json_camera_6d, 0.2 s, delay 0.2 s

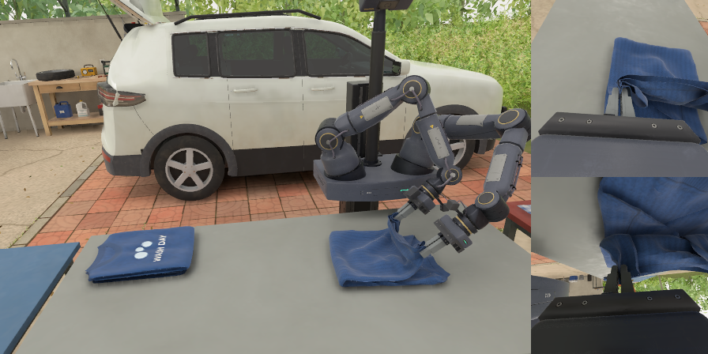R 457 141 1313, -73 66 17, 10 34 -93, 4. L 467 220 1113, -74 62 26, -2 -41 91, 4. Base. Camera 747, -5 -93 -38
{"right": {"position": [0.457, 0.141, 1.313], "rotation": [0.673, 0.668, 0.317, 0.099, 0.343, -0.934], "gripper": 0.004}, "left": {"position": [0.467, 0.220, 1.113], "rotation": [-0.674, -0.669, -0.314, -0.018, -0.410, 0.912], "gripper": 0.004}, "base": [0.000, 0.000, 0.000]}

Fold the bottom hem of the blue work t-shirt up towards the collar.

{"right": {"position": [0.417, 0.095, 1.293], "rotation": [0.700, 0.644, 0.311, 0.098, 0.344, -0.934], "gripper": 0.000}, "left": {"position": [0.429, 0.175, 1.092], "rotation": [-0.699, -0.645, -0.310, -0.022, -0.414, 0.910], "gripper": 0.000}, "base": [0.000, 0.000, 0.000]}
